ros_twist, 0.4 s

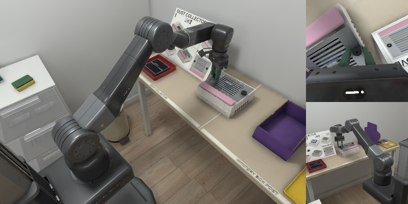R 784 -59 94, 0 0 -100, 49 87 0, 34. Camera 25 -478 765, 43 55 -72, 73 -68 -7

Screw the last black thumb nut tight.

twist: {linear: {x: 0.000, y: 0.000, z: 0.001}, angular: {x: 0.00, y: 0.01, z: 0.35}}
gripper: {position: 0.011}
